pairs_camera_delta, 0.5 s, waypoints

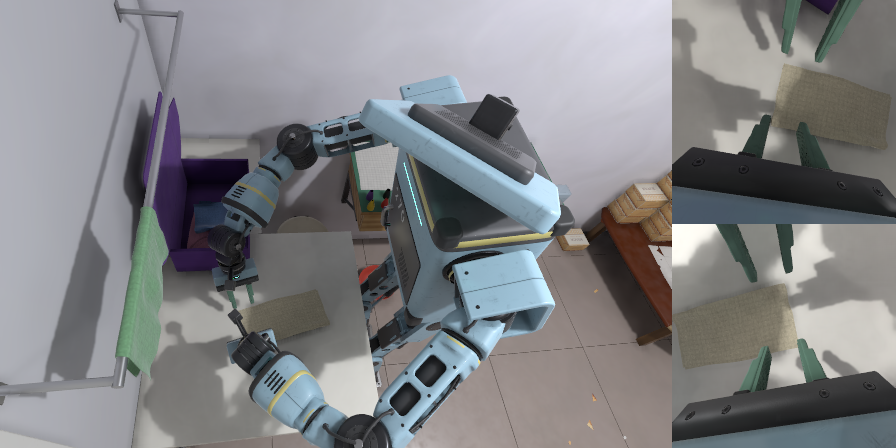R -261 215 1118, 6 83 55, -93 25 -26, 37. L -225 307 1060, -23 14 96, 93 -26 26, 37. Base. Camera 1139, 13 -55 -82

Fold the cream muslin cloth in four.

R: position x=-8 y=+34 z=+38 rotation rx=-1.4 ry=+0.4 rz=-0.4 | L: position x=-7 y=+27 z=+47 rotation rx=+0.5 ry=-0.5 rz=+0.4 | base forward=+0 left=+0 turn_left=+0.0
